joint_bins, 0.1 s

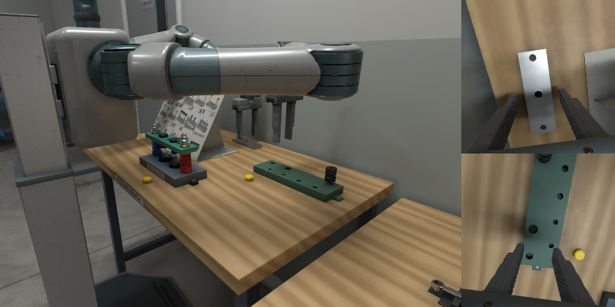R joints 91 51 -85 116 -87 95 -29, 542 -269 133, 0 -1 -100, -100 -6 0, 48. L joints 105 14 -124 84 109 -63 -29, 664 67 46, 0 0 -100, -100 1 0, 70. Torso joints 664. Base. Camera -136 -915 399, 55 77 -33, 81 -59 0

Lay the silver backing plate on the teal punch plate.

128 128 128 128 128 128 128 95 127 128 127 128 127 129 129 139 128 128 128 128
